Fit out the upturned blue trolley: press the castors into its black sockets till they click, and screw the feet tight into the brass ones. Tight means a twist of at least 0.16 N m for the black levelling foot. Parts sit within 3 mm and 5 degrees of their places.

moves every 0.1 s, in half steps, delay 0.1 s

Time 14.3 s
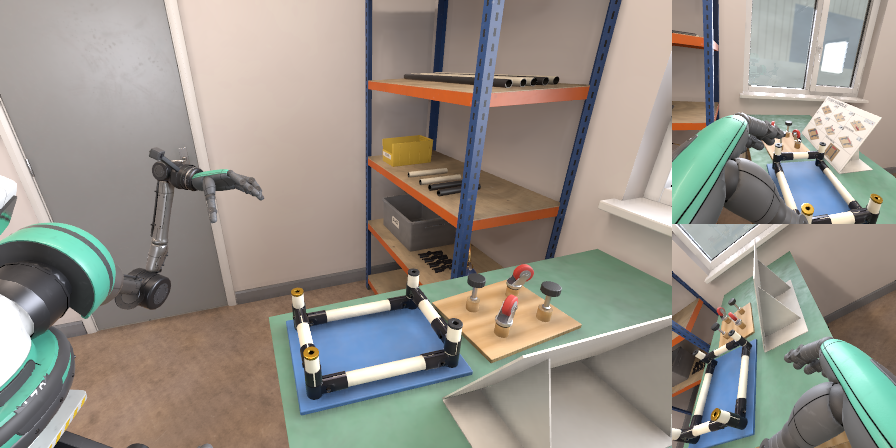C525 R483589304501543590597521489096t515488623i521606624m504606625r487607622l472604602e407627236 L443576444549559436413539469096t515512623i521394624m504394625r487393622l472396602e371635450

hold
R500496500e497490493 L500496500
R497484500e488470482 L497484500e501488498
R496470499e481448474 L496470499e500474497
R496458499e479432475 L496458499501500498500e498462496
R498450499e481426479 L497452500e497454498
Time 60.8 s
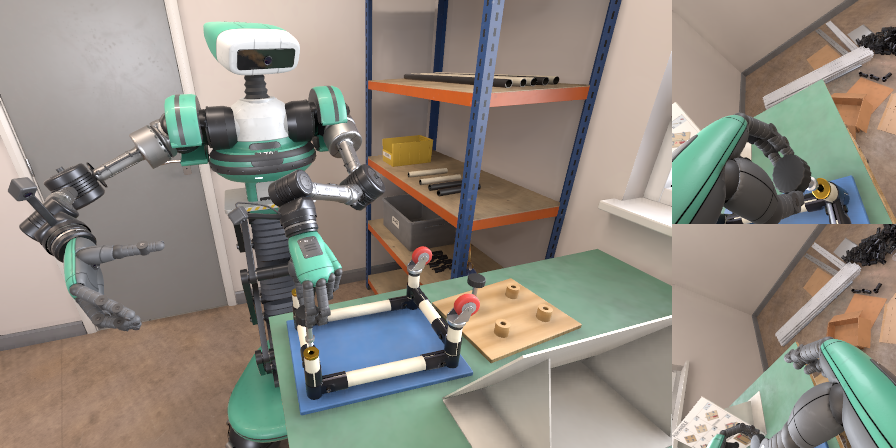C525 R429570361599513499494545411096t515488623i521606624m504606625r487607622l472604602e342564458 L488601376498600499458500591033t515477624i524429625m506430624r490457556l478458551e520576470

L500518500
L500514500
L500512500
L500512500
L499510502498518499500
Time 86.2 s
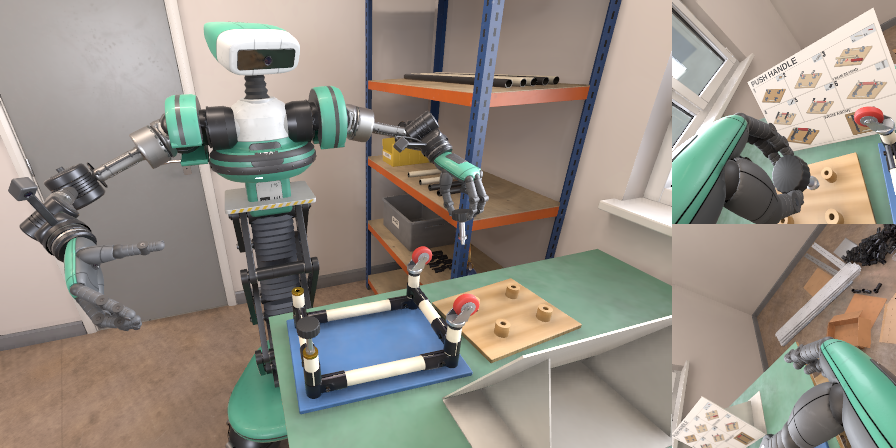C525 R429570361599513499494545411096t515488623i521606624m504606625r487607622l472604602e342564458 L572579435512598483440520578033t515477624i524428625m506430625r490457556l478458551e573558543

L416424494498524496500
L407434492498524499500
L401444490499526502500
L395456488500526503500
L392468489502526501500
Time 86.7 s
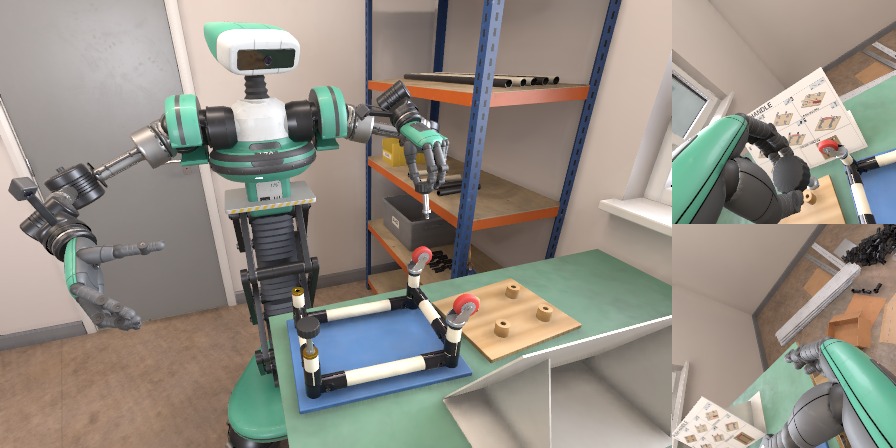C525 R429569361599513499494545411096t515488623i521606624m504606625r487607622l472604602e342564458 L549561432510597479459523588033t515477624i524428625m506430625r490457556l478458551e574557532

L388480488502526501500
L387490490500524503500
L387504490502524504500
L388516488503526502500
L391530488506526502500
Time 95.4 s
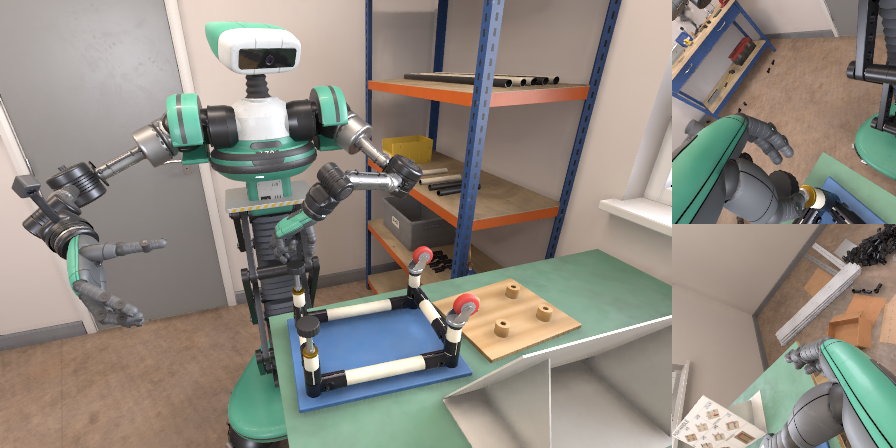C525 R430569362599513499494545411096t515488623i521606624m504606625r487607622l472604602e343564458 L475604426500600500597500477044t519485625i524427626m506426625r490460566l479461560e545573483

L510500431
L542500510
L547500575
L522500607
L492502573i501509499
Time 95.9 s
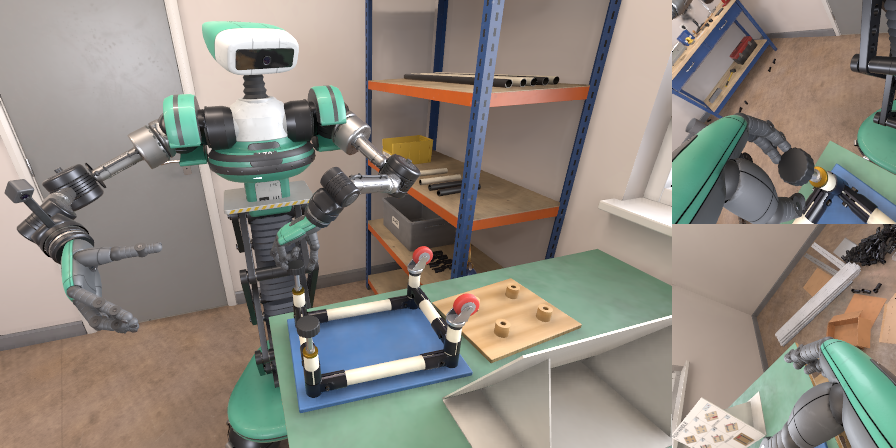C525 R428570361599513499494545411096t515488623i521606624m504606625r487607622l472604602e342564458 L480604426499600500597501477046t515481624i524420626m505420626r490460566l479461560e546573484

L462502495i500503500m501506499
L456500424m500501500
L478500393i500499500
L511500429e476478465
L542500510t498497500
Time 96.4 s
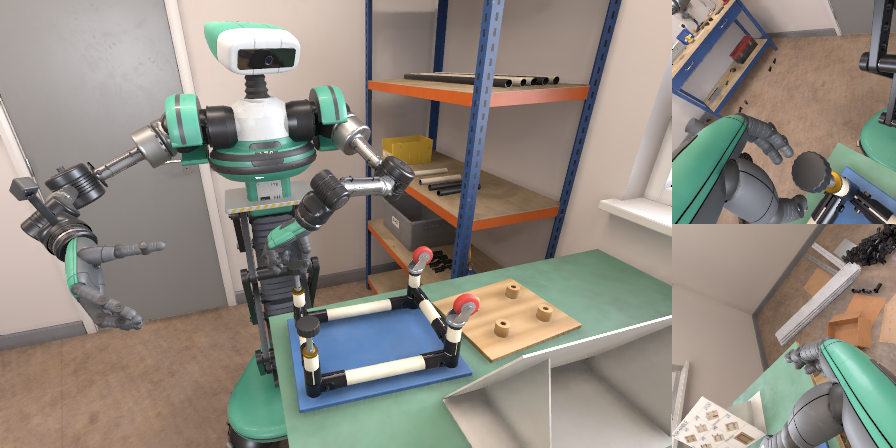C525 R429570361599513499494545411096t515488623i521606624m504606625r487607622l472604602e343564458 L475605418500600501597500477041t516482624i524426625m506426625r490460566l479461560e541573479

L547498575t500499500
L522498607
L490500572i500509500
L460502494m501506499
L458500425i500501500
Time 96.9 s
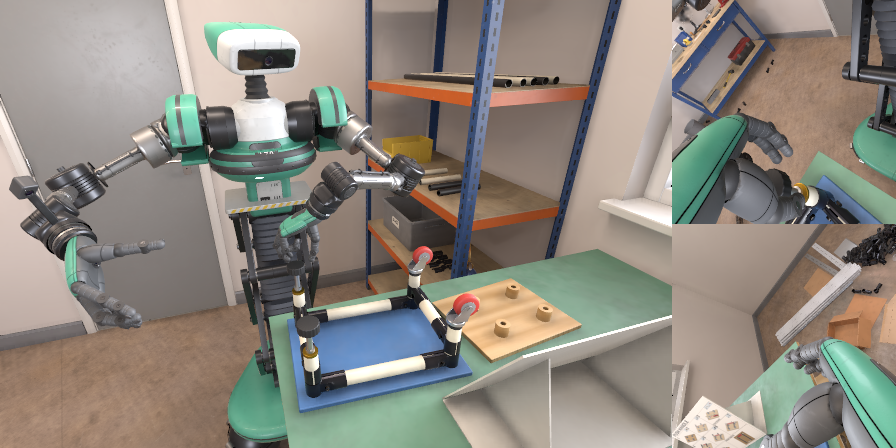C525 R429569362599513499494545411096t515488623i521606624m504606625r487607622l472604602e342564458 L478604433500600499597500477040t515481624i524426625m506425625r490460566l479461560e550575489

L480500394
L497500412t495495499
L504500456
hold
hold
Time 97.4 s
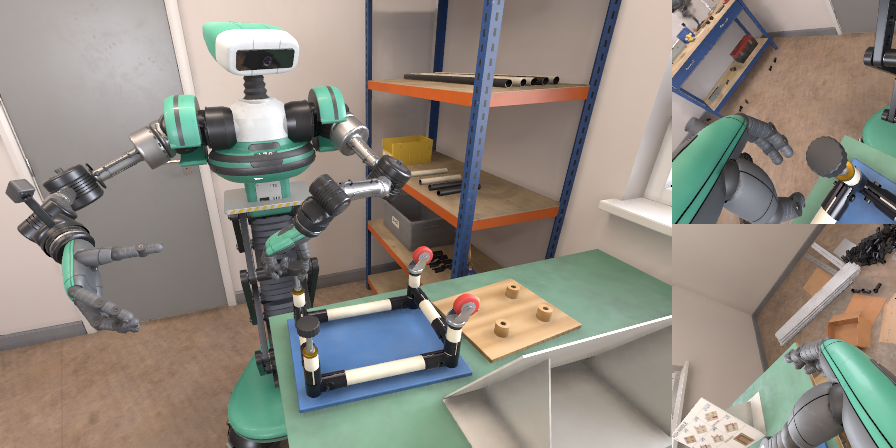C525 R429570361599513499494545411096t515488623i521606624m504606625r487607622l472604602e342564458 L475605414500600501597500477039t515480624i524426625m506426625r490460566l479461560e538571476

Lt500501500
hold
hold
L498502496
hold
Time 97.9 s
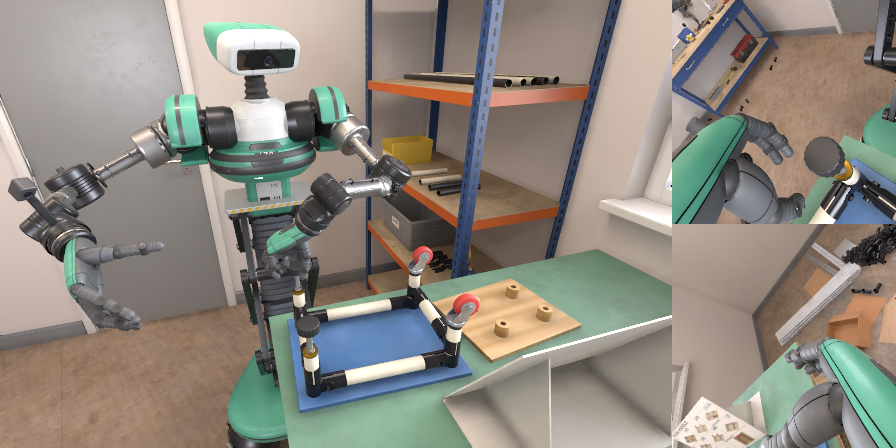C525 R429570361599513499494545411096t515488623i521606624m504606625r487607622l472604602e342564458 L475605415500600500597500477040t515481624i524426625m507426625r490460566l479461560e539571476

hold
hold
hold
L524500535
L546500573e567510558
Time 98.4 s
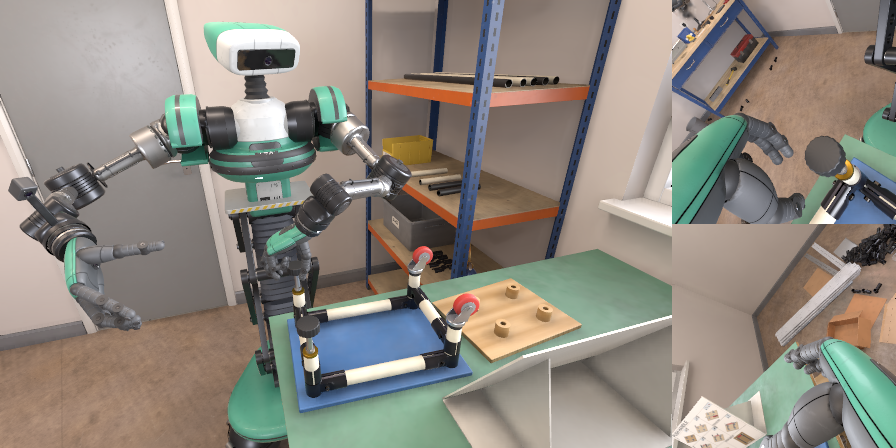C525 R429570361599513499494545411096t515488623i521606624m504606625r487607622l472604602e342564458 L475605415500600500597500477040t515481624i524426625m507426625r490460566l479461560e538571476

L535500599
L506500598
L477502535i500507499
L456500458i500501500
L466500407
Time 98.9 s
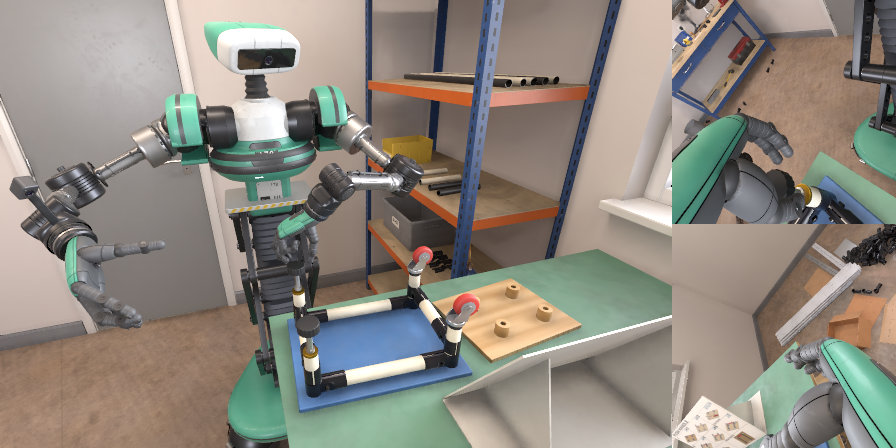C525 R430569362599513499494545411096t515488623i521606624m504606625r487607622l472604602e342564458 L477605431500600499597500477040t515481624i524426625m507426625r490460566l479461560e549575488

L496500403
L526500467t497494500
L546498546t499498500
L536498597
L508500602
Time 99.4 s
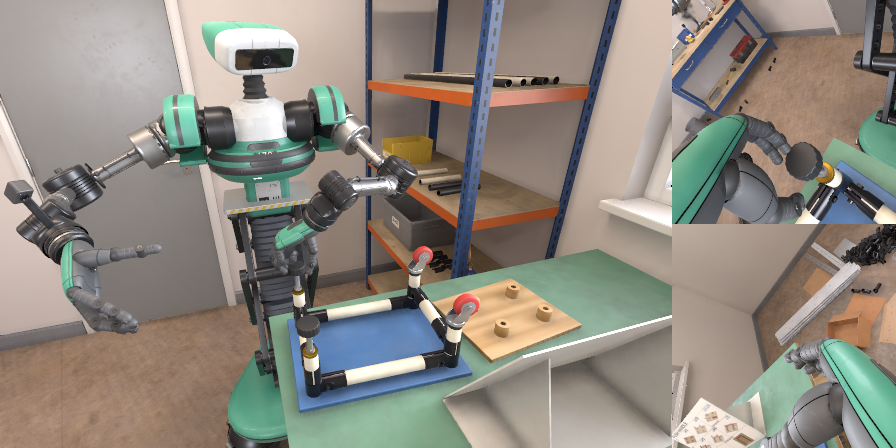C525 R428570361599513499494546411096t515488623i521606624m504606625r487607622l472604602e342564458 L479605423499600500597501477044t515480624i523418626m506425625r490460566l479461560e544573482

L477502535i500507499e505504506
L456500456i500502500
L466500404
L494500402i500499500
L527500470
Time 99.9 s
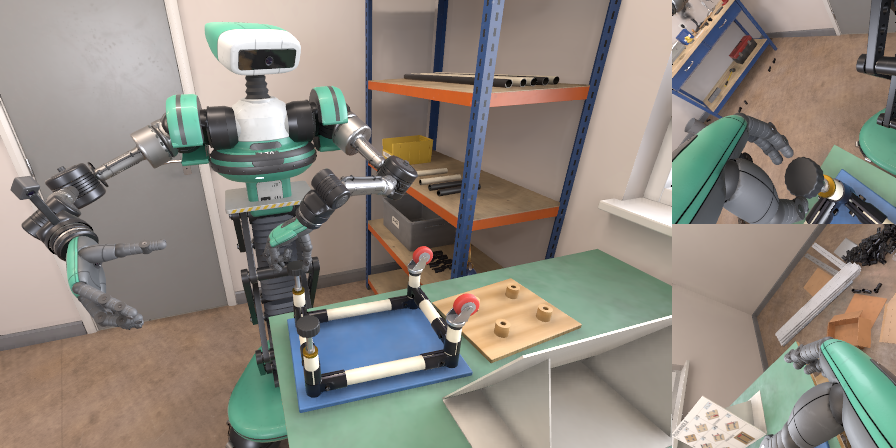C525 R429569361599513499494545411096t515488623i521606624m504606625r487607622l472604602e343564458 L475605420500600501597500477042t516483624i524426625m507426625r490460566l479461560e543573481

L548500547
L536500597
L508500599
L477502535i500507500
L456500456i500502500
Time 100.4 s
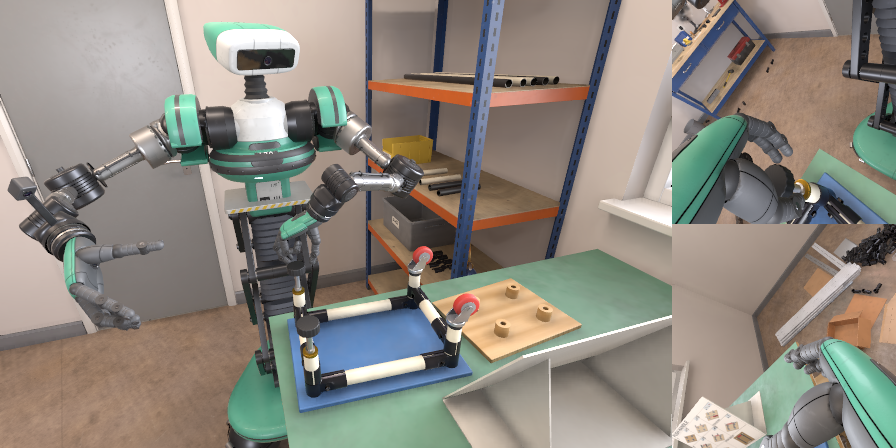C525 R429569362599513499494545411096t515488623i521606624m504606625r487607622l472604602e342564458 L479605433500600499597500477041t515481624i524425625m506425625r490460566l479461560e550575488

L465500405e439478431
L490500397i500499500
L502500432
hold
hold
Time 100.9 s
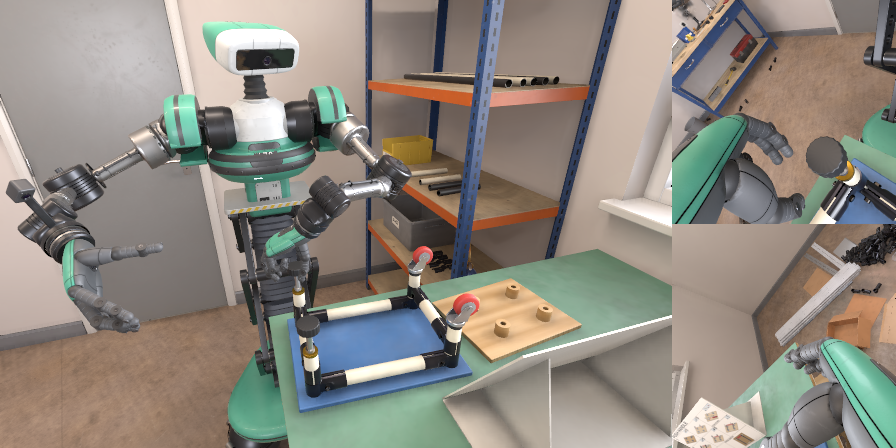C525 R429570361599513499494545411096t515488623i521606624m504606625r487607622l472604602e342564458 L474606414500600501597500477040t515481624i524426625m507426625r490460566l479461560e538571476

L503498502
hold
hold
L524500535
L546500573
